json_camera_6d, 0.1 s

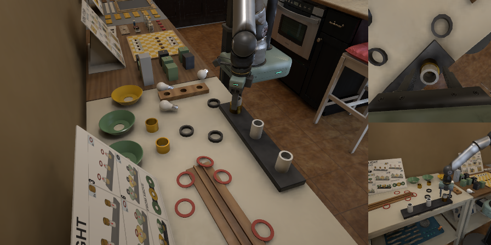R 197 -80 909, 3 76 65, 38 -61 69, 60. Base. Camera 1424, -3 -76 -65
{"arm": {"position": [0.197, -0.080, 0.909], "rotation": [-0.926, -0.224, 0.304, 0.376, -0.614, 0.694], "gripper": 0.060}, "base": [0.000, 0.000, 0.000]}

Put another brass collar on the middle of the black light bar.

{"arm": {"position": [0.192, -0.106, 0.885], "rotation": [-0.921, -0.232, 0.313, 0.389, -0.614, 0.687], "gripper": 0.060}, "base": [0.000, 0.000, 0.000]}
